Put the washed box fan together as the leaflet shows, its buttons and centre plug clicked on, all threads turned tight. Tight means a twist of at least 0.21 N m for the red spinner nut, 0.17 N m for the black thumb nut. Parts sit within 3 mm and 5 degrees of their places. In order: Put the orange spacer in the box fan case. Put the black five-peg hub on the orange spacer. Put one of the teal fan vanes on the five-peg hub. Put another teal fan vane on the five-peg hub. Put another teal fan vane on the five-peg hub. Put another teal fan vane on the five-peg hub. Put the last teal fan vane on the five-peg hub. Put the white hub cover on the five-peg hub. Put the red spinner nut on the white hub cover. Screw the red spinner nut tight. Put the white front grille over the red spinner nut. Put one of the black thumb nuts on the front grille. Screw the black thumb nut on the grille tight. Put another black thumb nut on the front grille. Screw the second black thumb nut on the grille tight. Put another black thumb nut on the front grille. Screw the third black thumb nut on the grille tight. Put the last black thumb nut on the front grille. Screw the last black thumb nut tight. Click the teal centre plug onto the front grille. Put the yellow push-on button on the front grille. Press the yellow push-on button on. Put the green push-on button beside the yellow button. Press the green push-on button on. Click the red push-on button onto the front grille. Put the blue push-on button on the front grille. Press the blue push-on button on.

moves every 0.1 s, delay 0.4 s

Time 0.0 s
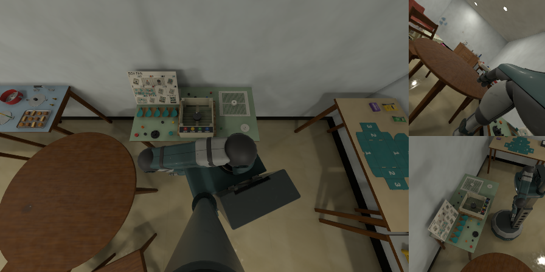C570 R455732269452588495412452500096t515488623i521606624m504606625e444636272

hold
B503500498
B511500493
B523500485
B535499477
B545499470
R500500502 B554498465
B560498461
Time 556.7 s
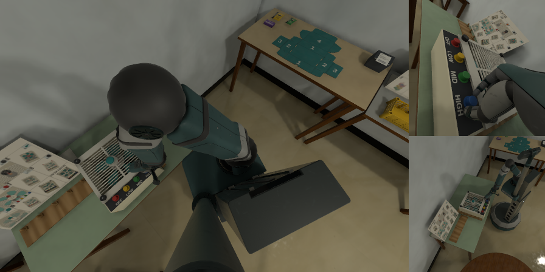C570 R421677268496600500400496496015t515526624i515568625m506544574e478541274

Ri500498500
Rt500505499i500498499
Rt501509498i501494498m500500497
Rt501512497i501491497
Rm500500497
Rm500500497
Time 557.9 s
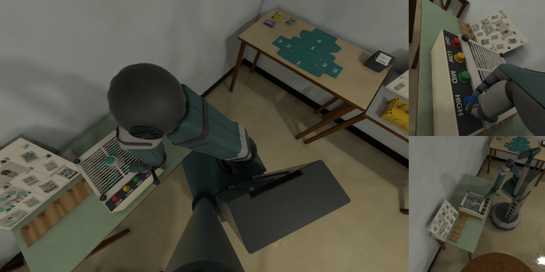C570 R421677268496600500400496496007t515531624i515562625m506544569e478541274

Rm500500497
hold
hold
R500499500m500501499
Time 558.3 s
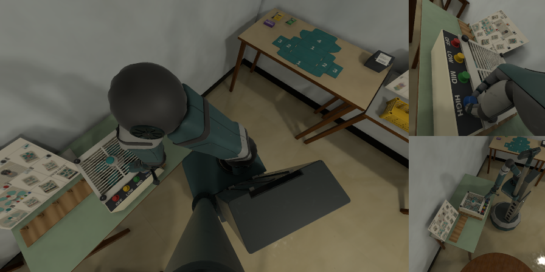C570 R421677268496600500400496496007t515531624i515562625m506544566e478541274

R500500500t500508498i501494498
Rt500503499i500498499
Rt500499500i500501500m500499501
Rt500497500i500503500
Rt500496500i500504500
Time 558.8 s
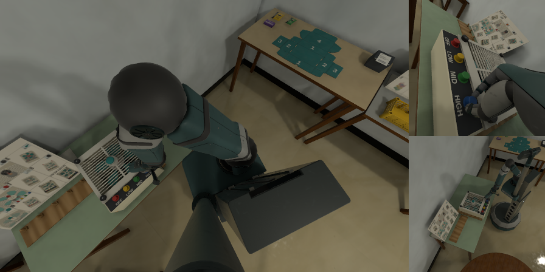C570 R421677268496600499400496496007t515531624i515562625m506544563e478541274

hold
Rm500500501
Ri500502500m500500505
R501499500m500500506
R501488501m500500506
R502475501t501493500i500507500m500500502
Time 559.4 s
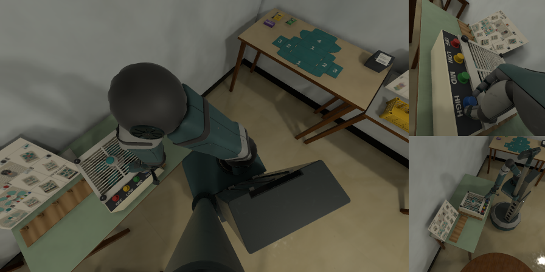C570 R421677268496600499400496496014t515526624i515566625m506544564e478541274

R504461500500500499500t501483500i500518500m500500502
R505453500500500497500t500484500m500500502
R505450500500500497500i500511500m500500504
R505452501500500497500
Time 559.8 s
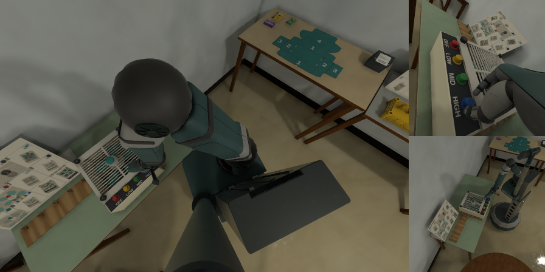C570 R421673268496600500400496496015t515525624i515568625m506543570e480540274

R505460501t500498500
R504472500500499498500
R501485500
hold
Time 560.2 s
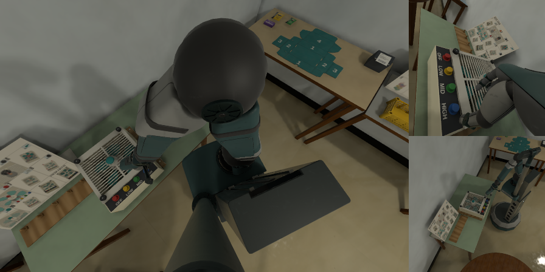C570 R423654268499600500400499496040t515509624i515585625m506543573e500531275

R500500500500500500500
hold
hold
hold
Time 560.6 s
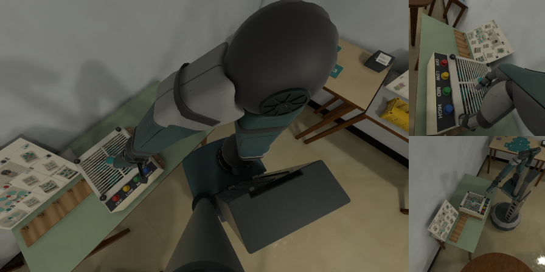C570 R424644268501600500400501495041t515508624i515585625m506543574e514528276

hold
hold
hold
hold
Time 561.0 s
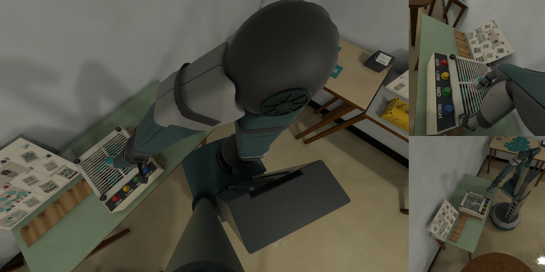C570 R425644268501600500400501495041t515508624i515585625m506543574e514528276

hold
hold
hold
hold
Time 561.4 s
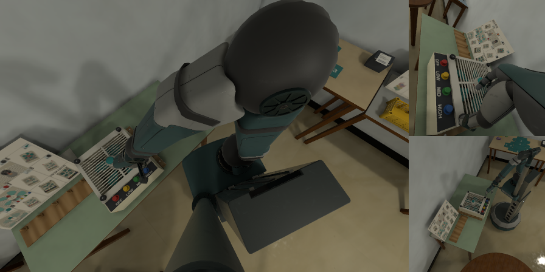C570 R425644268501600500400501495041t515508624i515585625m506543574e514528276

hold
hold
hold
hold
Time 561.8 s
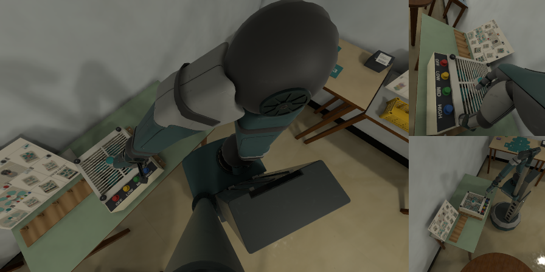C570 R425644268501600500400501495041t515508624i515585625m506543574e514528276

done
